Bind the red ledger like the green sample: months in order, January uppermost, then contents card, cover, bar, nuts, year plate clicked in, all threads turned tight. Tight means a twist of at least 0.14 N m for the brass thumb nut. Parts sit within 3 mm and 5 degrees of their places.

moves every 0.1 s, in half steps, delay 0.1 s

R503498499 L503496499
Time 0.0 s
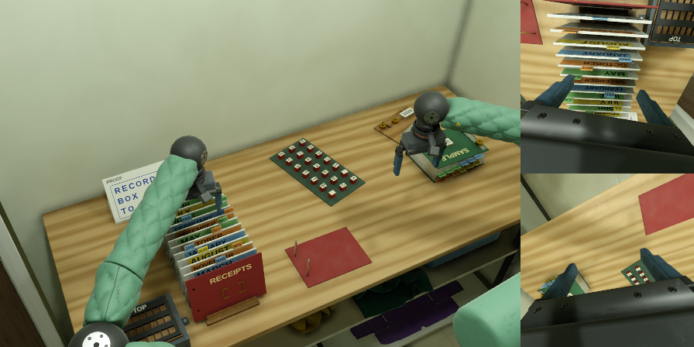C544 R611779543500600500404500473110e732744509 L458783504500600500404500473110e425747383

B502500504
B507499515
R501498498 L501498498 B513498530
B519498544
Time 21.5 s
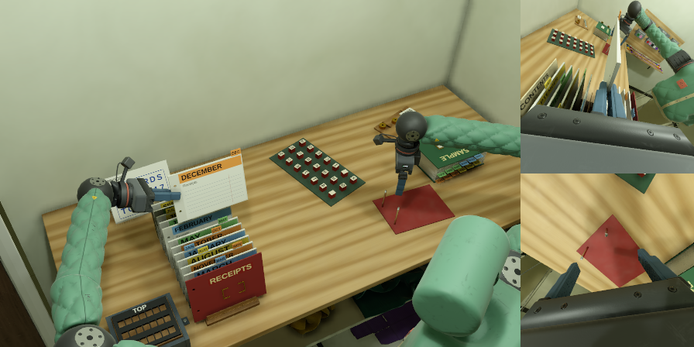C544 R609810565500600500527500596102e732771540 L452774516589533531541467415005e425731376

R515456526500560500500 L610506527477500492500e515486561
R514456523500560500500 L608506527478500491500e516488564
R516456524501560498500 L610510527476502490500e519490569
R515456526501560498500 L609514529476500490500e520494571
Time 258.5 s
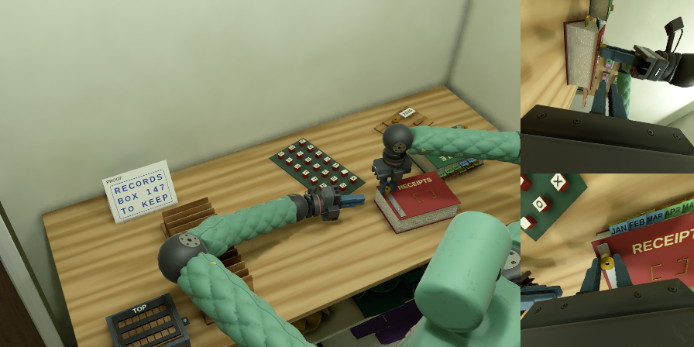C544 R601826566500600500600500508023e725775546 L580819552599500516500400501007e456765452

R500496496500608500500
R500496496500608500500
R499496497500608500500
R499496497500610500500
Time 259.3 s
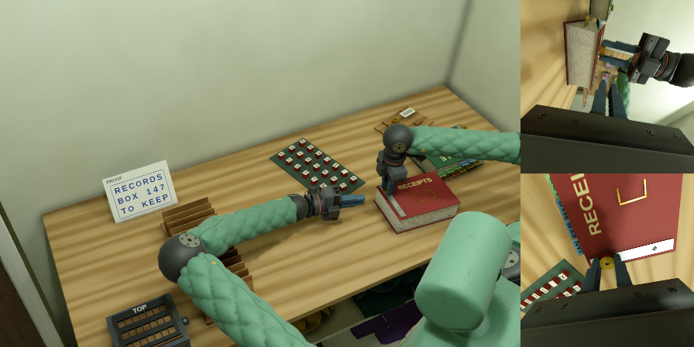C544 R601826566500600500520500402023e725776546 L580819552599500516500400501007e456765452

hold
R499496497500500500510
hold
hold
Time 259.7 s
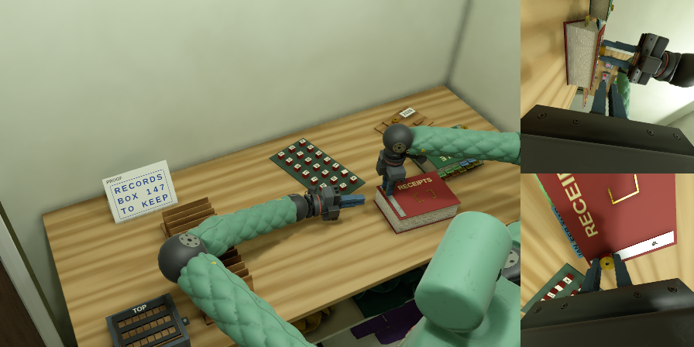C544 R601826566500600500518500402023e725776546 L580820552599500516500400501007e456765452

hold
R502496496500490500500
R502496496500454500500
R502496496500416500500e498496506
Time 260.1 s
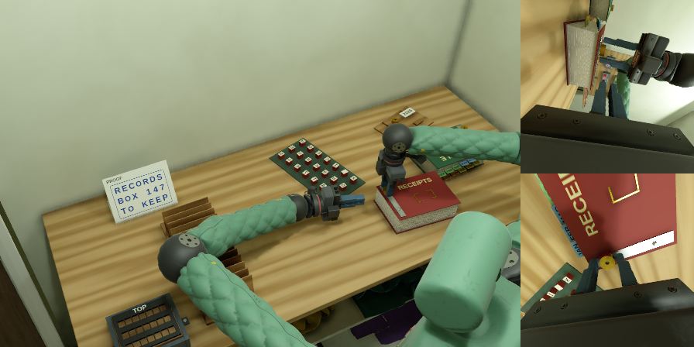C544 R601826566500600500524500403033e725775545 L580820552599500516500400501007e456765452

R501496498500398500500
R499494497502394501500
R499498497500394500500
R499498497500394500500
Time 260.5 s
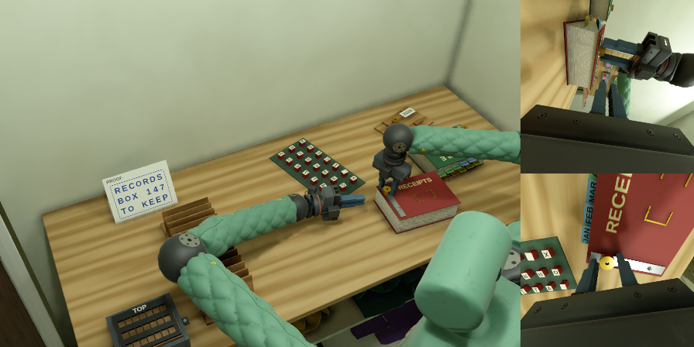C544 R601825566500600500583500444033e725775545 L580820552599500516500400501007e456765452

R501498498500392500500
R501496498500392500500
R499494497500394500500
R500496496500394500500
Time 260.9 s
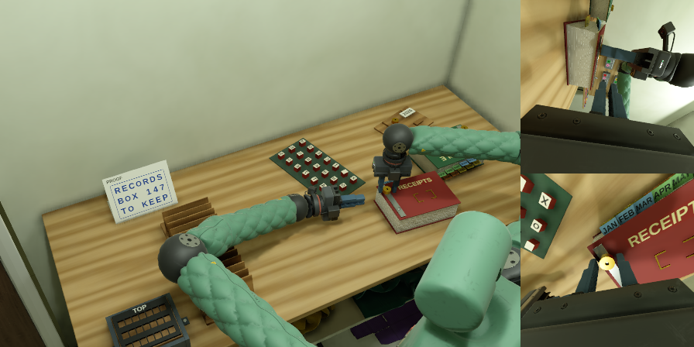C544 R601826566500600500598500520033e725775546 L580820552599500516500400501007e456765452

R500498496500392500500
R501496498500392500500
R501496498500394500500
R501496498499390502500
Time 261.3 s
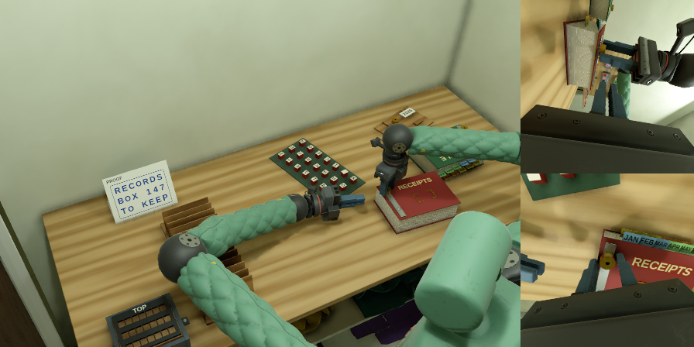C544 R601826566500600500555500583033e725775546 L580820552599500516500400501007e456765452

R499496497499394502500
R499496497502392501500e495498507
R500496496502392501500
R501496498500394500500
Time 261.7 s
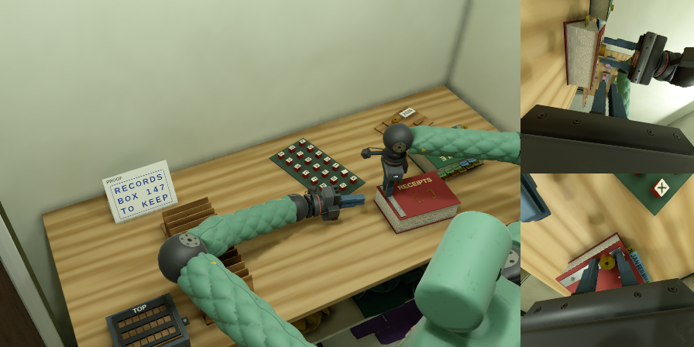C544 R601826566500600500480500598033e726775545 L580820552599500516500400501007e456765452

R501498498500394500500
R499498497500400500500
R500496496500434500500
R499496497500474500500
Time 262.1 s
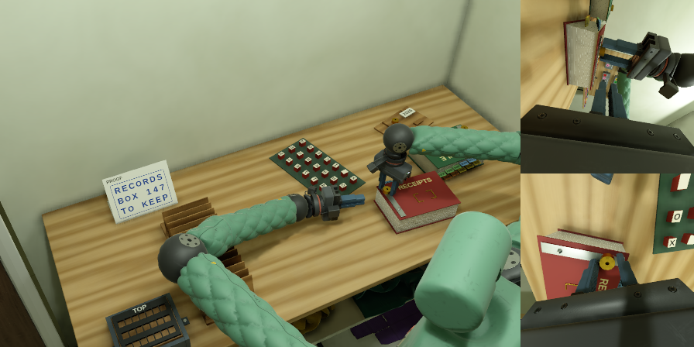C544 R601826566500600500420500560033e726775545 L580820552599500516500400501007e456765452

hold
hold
R501498498500502500467
hold
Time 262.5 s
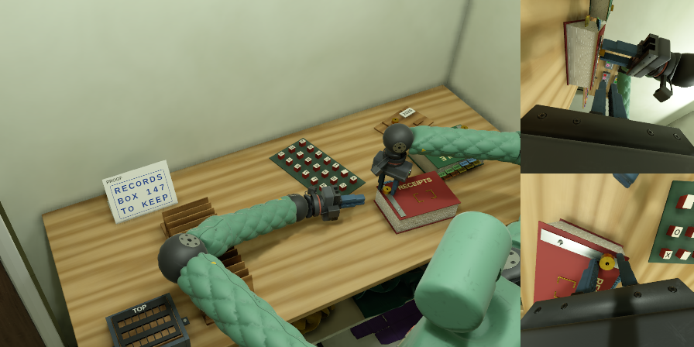C544 R601826566500600500417500556033e725775545 L580820552599500516500400501007e456765452

hold
hold
R500496496500506500500
R500496496500542500500
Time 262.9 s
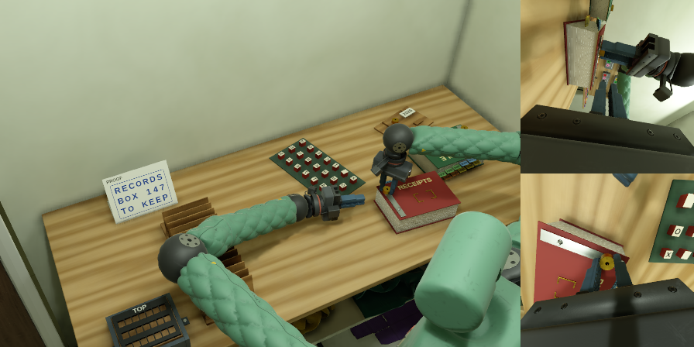C544 R601826566500600500418500558023e726775545 L580820552599500516500400501007e456765452

R500496496500582500500
R500496496500600500500
R500496496500606500500
R499496497500606500500
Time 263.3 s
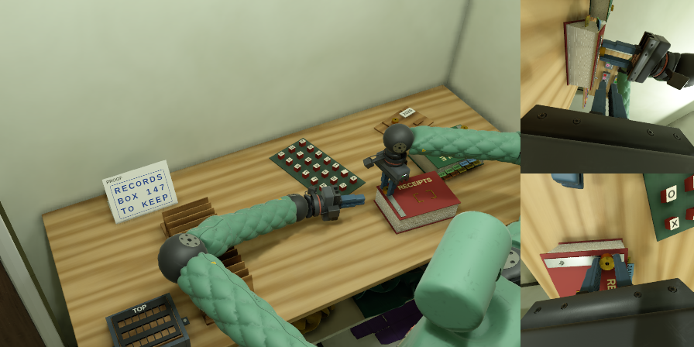C544 R601826566500600500471500596023e726775545 L580820552599500516500400501007e456765452

R499496497500606500500
R499496497500608500500
R499496497500604500500e492498508
R499496497500604500500
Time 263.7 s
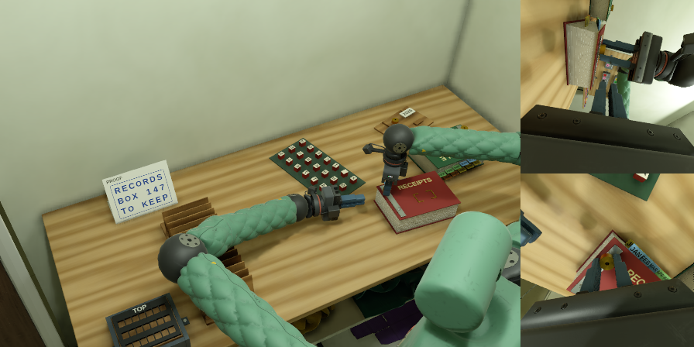C544 R601826566500600500545500589023e726775545 L580819552599500516500400501007e456765452

R499494497500606500500
R499494497500606500500
R499494497500606500500
R499494497500606500500
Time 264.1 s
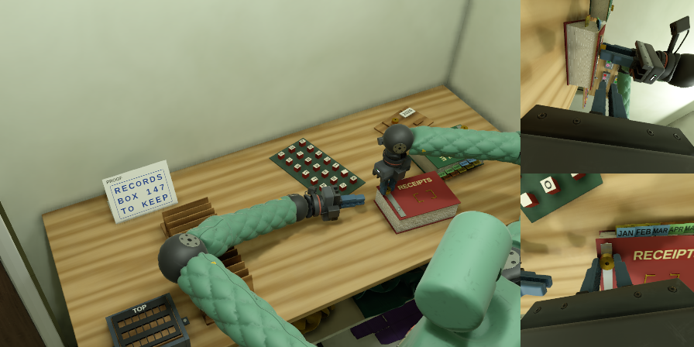C544 R601826566500600500594500533023e726775545 L580820552599500516500400501007e456765452

R501494498500606500500
R501494498500604500500
R501494498500600500500
R501494498500562500500
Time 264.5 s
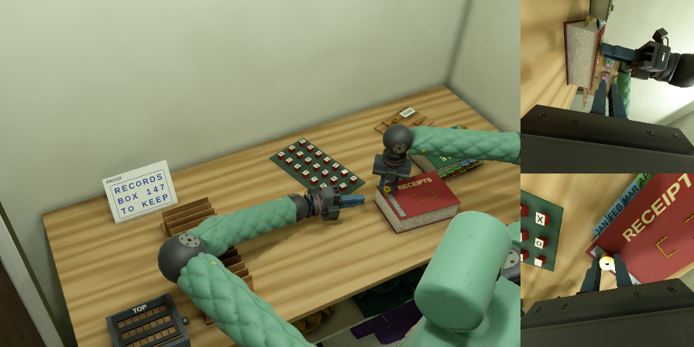C544 R601826566500600500592500460023e726775545 L580820552599500516500400501007e456765452

R501494498500526500500
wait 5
R502492496
hold
hold
R502492496500504500511
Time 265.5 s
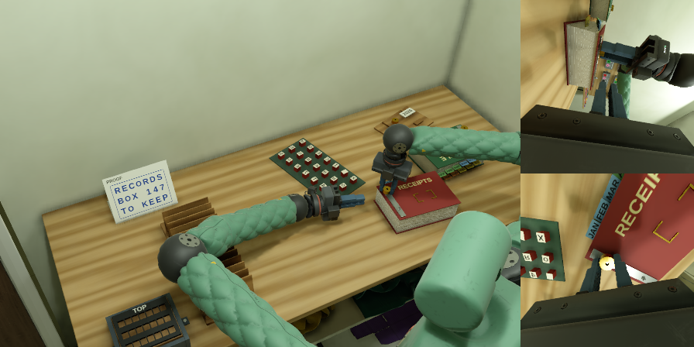C544 R601826566500600500588500452023e726775545 L580820552599500516500400501007e456765452

hold
hold
hold
R500490500500502500504
R499476502500500500500
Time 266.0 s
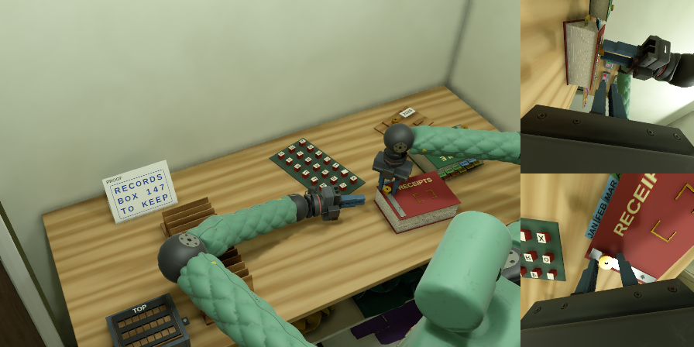C544 R602825566500600500587500450038e726775545 L581819551599500516500400501007e456765452

R503474514500494500500
R508486532500486500500
R517500557500476500500
R523506584500466500500
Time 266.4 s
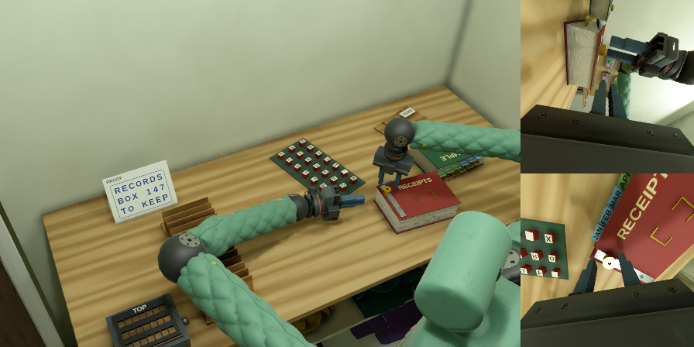C544 R603822572500600500590500456038e726774545 L580820552599500516500400501007e456765452

R526510598500460500500
R525510604501458498500
R526508602503458499500
R526508607502456501500e480506517
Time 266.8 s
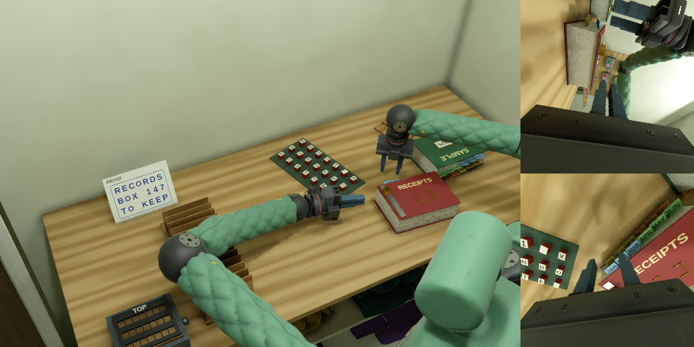C544 R608825593500600499599500484038e725776546 L580820552599500516500400501007e456765452

R525508604502456501500
R527508605502456501500
R527510605503456499500
R527508605503458499500
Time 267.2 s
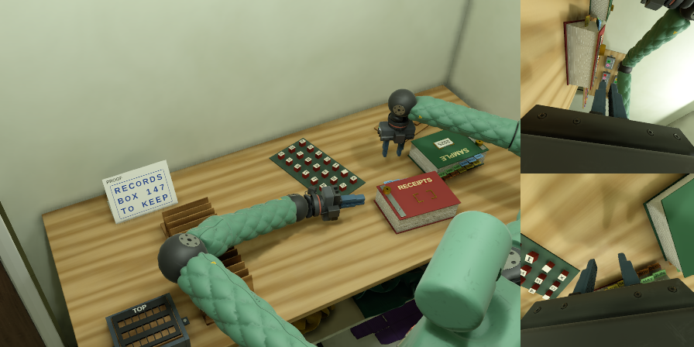C544 R614828615500600499599500516038e721777549 L580820552599500516500400501007e456765452

R524508606502458501500
R528508608502456501500
R526508602503456499500
R527508605503456499500
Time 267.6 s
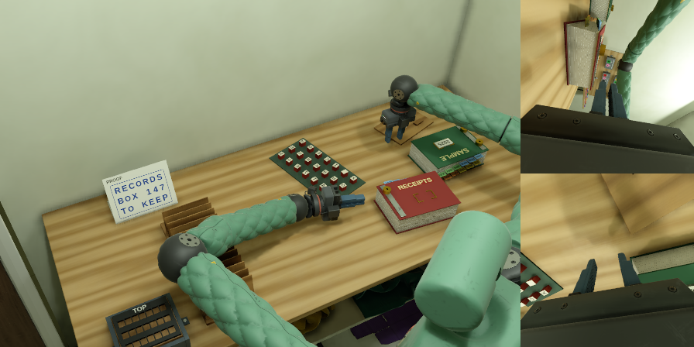C544 R620830638500600499589501546038e713780554 L580820552599500516500400501007e456765452

R523510603502458501500e432518538
R524508606502458501500e424516540
R523506594503462499500e423514539
R520504580503466499500
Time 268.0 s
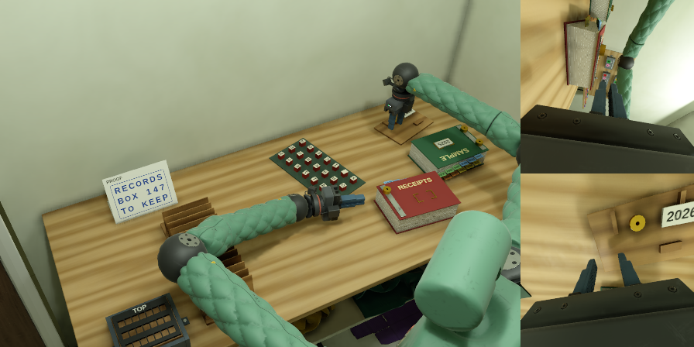C544 R625833661499600499571501571038e701782560 L580820552599500516500400501007e456765452

R514502560503474499500
R510498539503482499500
R506496522503490499500
R503496512502494501500
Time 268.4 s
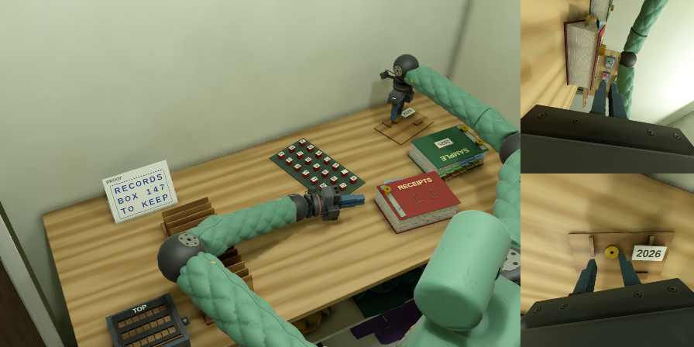C544 R629835673500600499557500582038e694783564 L580820552599500516500400501007e456765452

R500496504
hold
hold
hold
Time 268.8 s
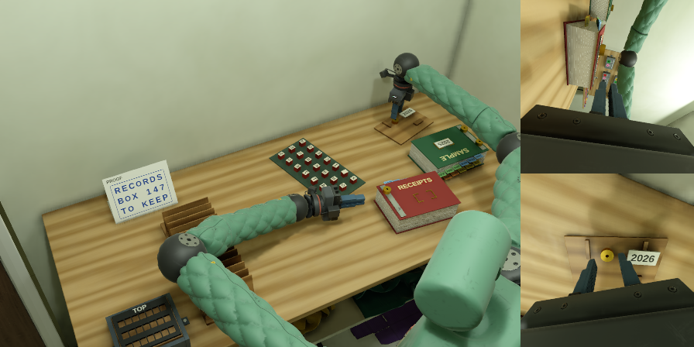C544 R628835674500600500556500583038e693783564 L580820552599500516500400501007e456765452

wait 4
R499496497
hold
hold
hold
R502506496500494500496e480518507
R502516496500488500500e476524510
R502522496500488500500
R500520496500490500500
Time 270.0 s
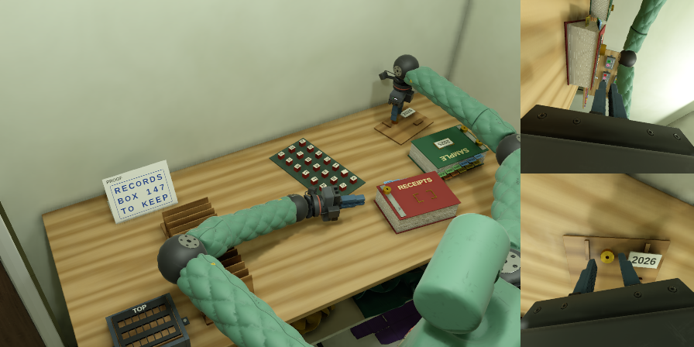C544 R629838674500600500551500586034e693786564 L580820552599500516500400501007e456765452

R502518496
R501512498
R499506497
R500502496
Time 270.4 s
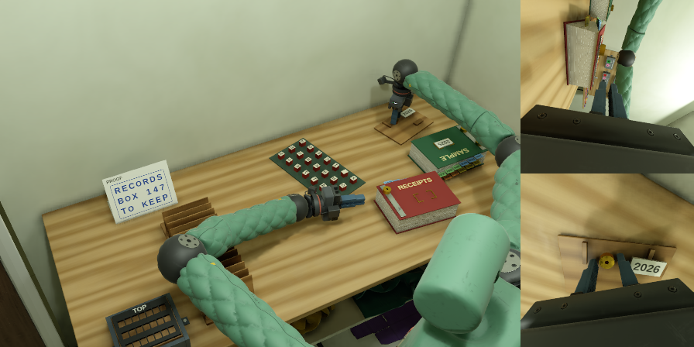C544 R629842674500600500549500587034e693787564 L580819552599500516500400501007e456765452

hold
hold
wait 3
R499496497502500501466
hold
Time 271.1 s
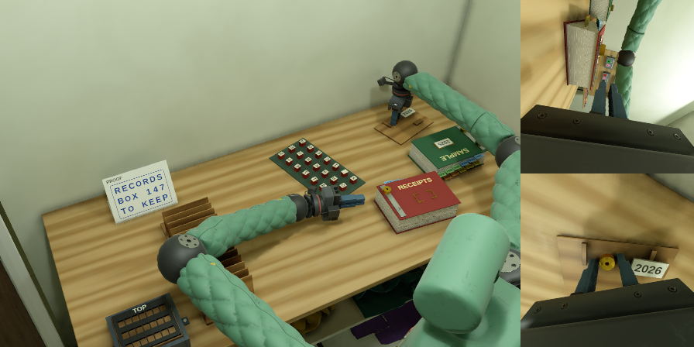C544 R629842674500600500549500587034e694787564 L580820552599500516500400501007e456765452

hold
hold
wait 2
R502484496
R500466496
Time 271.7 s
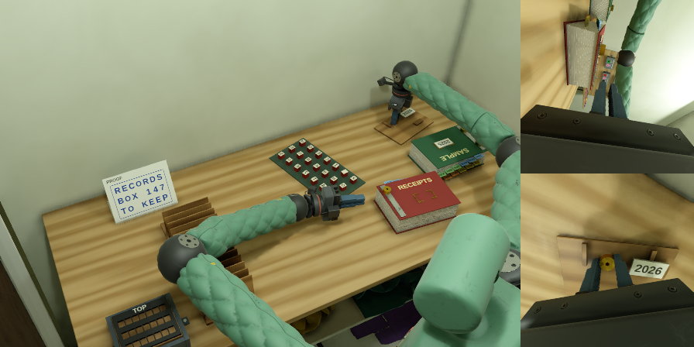C544 R629842674500600500549500587024e694787564 L580820552599500516500400501007e456765452

R497456486500492500500
R494460469500478500500
R493466445500460500500
R488466421500442500500
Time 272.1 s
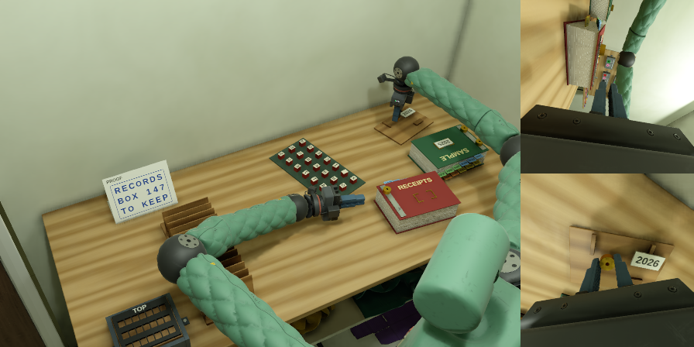C544 R628835668500600500534500594024e699784562 L580820552599500516500400501007e456765452

R486462405500430500500
R483460397498424499500
R481462392498420499500
R481466392497420501500
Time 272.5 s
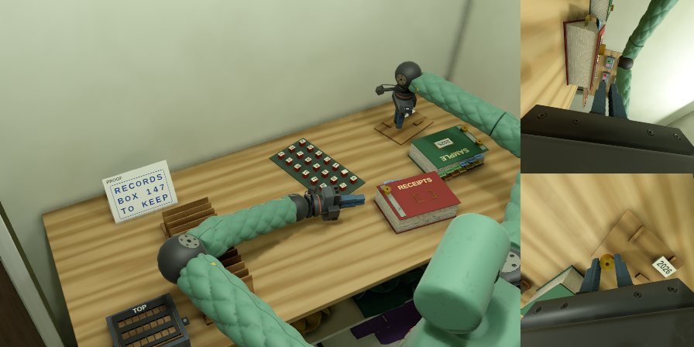C544 R624827648500600501481499598024e712781555 L580819551599500516500400501007e456765451

R482470390497418501500
R483472386498416499500
R482474388498418499500
R482478390498418499500
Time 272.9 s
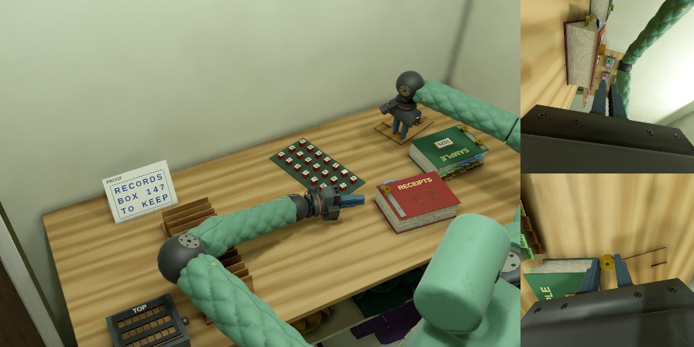C544 R621822625500600501430500571024e722777548 L580819552599500516500400501007e456765452

R481482387497416501500
R481486387497416501500
R481486386498414499500
R481486386498414499500
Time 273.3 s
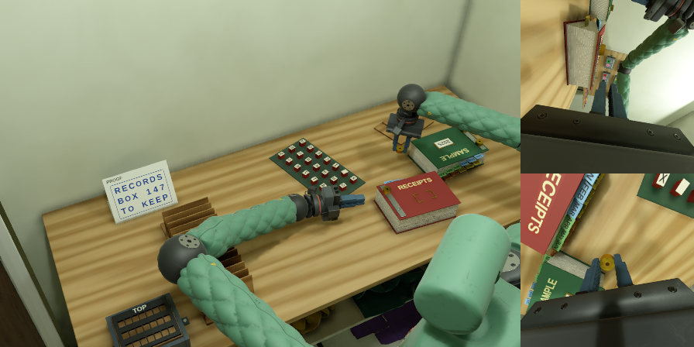C544 R617820602500600501402500518024e729774543 L580819552599500516500400501007e456765452

R481486386498416499500
R481486387499416502500
R481486386497416501500
R481486386498414499500
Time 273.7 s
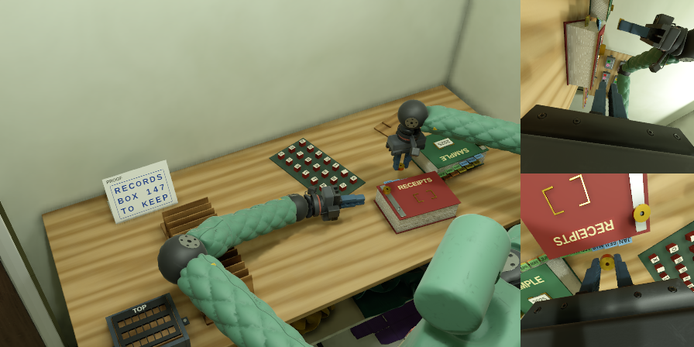C544 R613817579500600500409500458024e733772539 L580819552599500516500400501007e456765452

R481486387500416500500
R482486390500418500500
R484486400498426499500
R488488421498442499500
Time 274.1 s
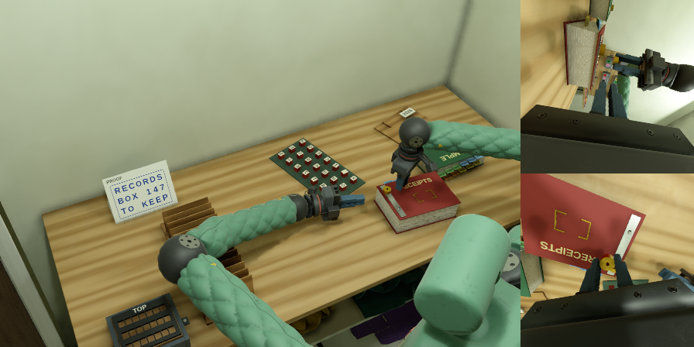C544 R610815557500600501447501415024e734772538 L580819551599500516500400501007e456765452

R490492441498458499500
R492494462498472499500
R495494476500482500500
R496494483500490500500
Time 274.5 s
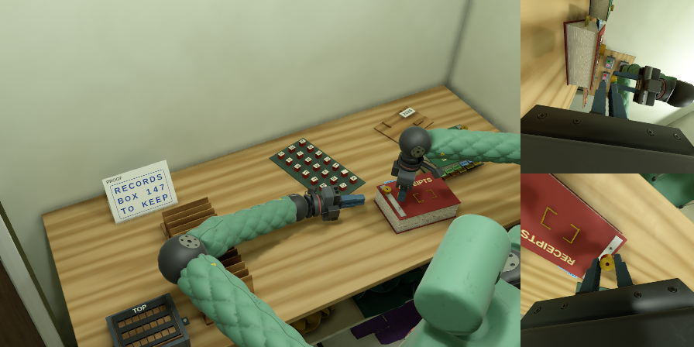C544 R608814548500600500468500405024e733772539 L580820552599500516500400501007e456765452

hold
hold
hold
hold
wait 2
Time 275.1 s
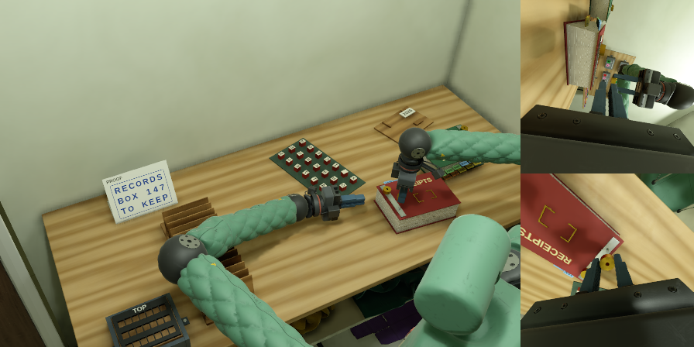C544 R608814548500600500470500405024e732772540 L580820552599500516500400501007e456765452

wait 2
R502518496
R502538496
R502542494
R502534496
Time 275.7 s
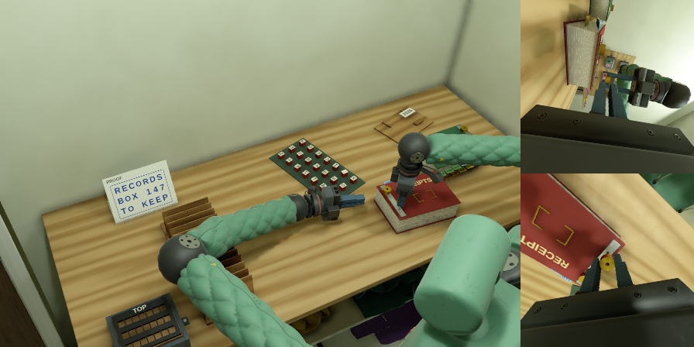C544 R608821547500600500470500405024e733772539 L580820552599500516500400501007e456765452

R502524496
R501514498
R499506497
hold
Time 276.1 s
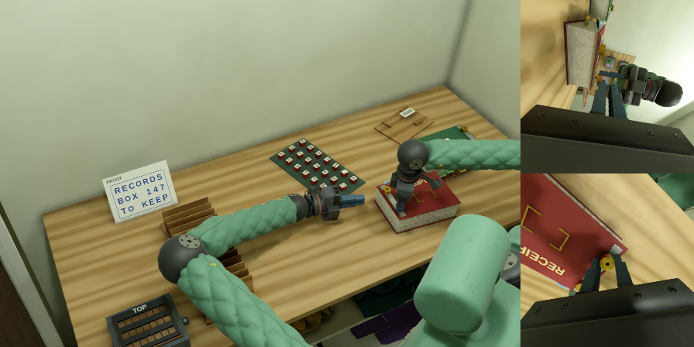C544 R608825547500600500470500405024e734772538 L580819552599500516500400501007e456765452

hold
hold
R502496496500544500500
R502496496500590500500
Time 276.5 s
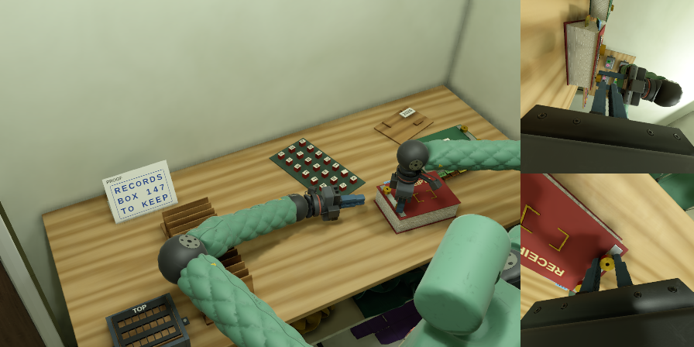C544 R608825547500600500459500409024e734772538 L580820552599500516500400501007e456765452

R501496498500610500500
R501496498500612500500
R501496498502612501500
R501496498500612500500
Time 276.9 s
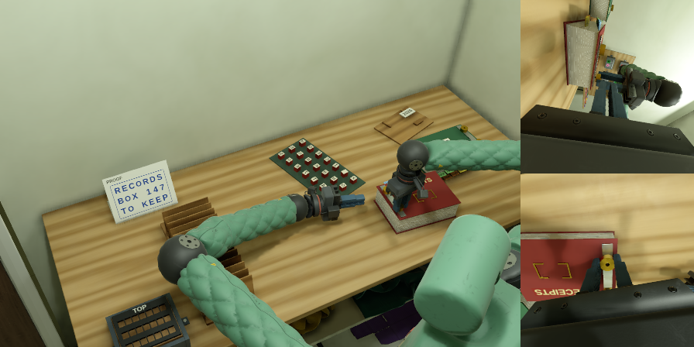C544 R608825547500600500406500466023e734772538 L580819552599500516500400501007e456765452

R503496499500612500500
R503496499500614500500
R503496499500612500500
R503496499501612498500
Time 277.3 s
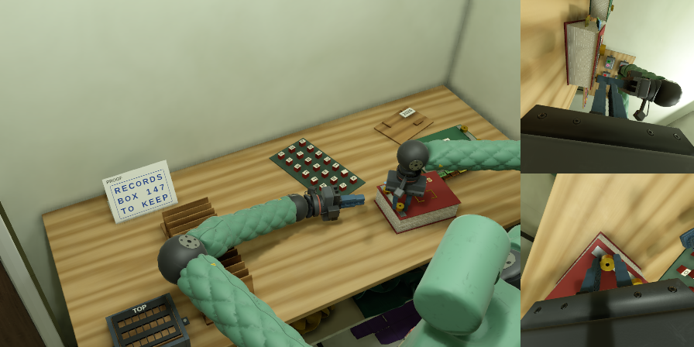C544 R608825547499600500411500545023e734772538 L580820552599500516500400501007e456765452

R503496499501612498500
R503496499501614498500
R503496499501614498500
R503496497501614498500
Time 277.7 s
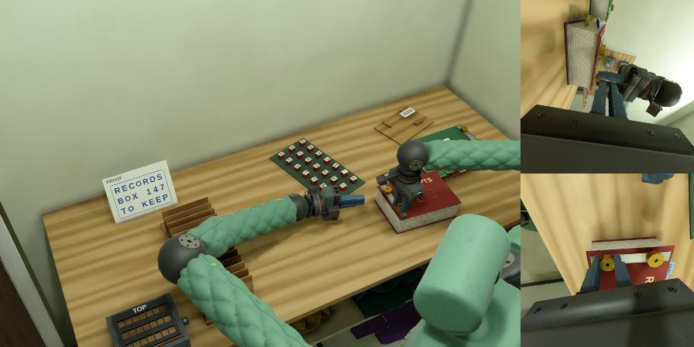C544 R608825547499600500472500596023e734772538 L580820552599500516500400501007e456765452

R503496497500610500500
R503496497500612500500
R503496497499612497500
R502494496498610499500
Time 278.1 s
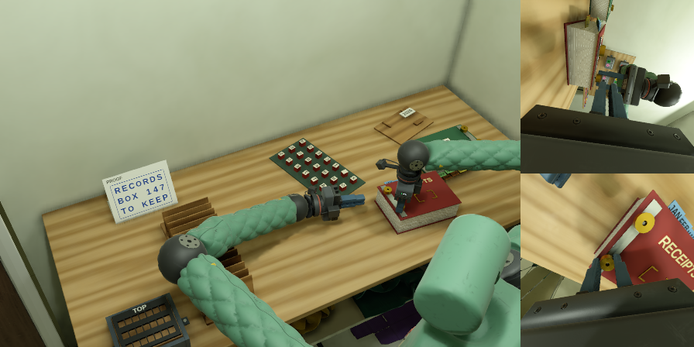C544 R608825547500600500550500587023e734772538 L580820552599500516500400501007e456765452

R502494496500612500500
R501494494500614500500
R501494494500612500500
R500494496500612500500
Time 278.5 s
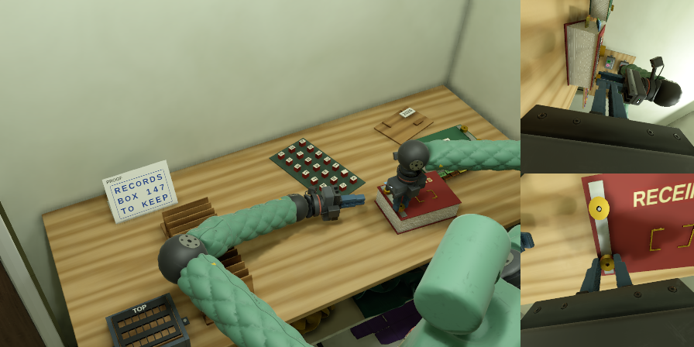C544 R608825548500600500597500524023e734772538 L581820552599500516500400501007e456765452

R500494496500614500500
R498494495500612500500
R498494495500610500500
R497494497499614502500
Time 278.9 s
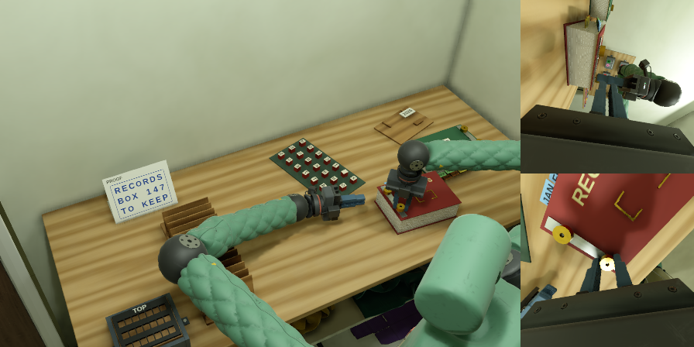C544 R609825547500600500584500445023e734772538 L581819552599500516500400501007e456765452

R497494497499612502500
R497494497500604500500
R497494497500568500500
hold
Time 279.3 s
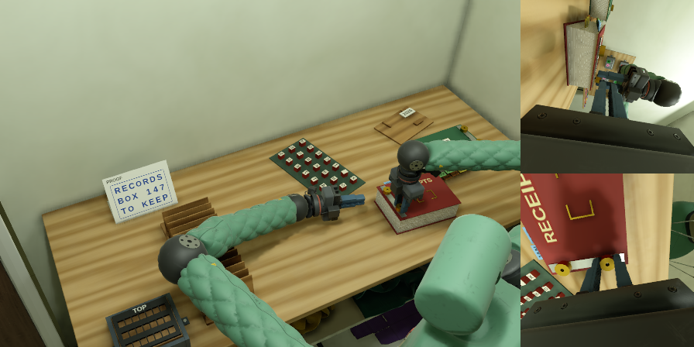C544 R609825547500600500530500405023e734772538 L580820552599500516500400501007e456765452

hold
hold
R499494497499500502510
hold
hold
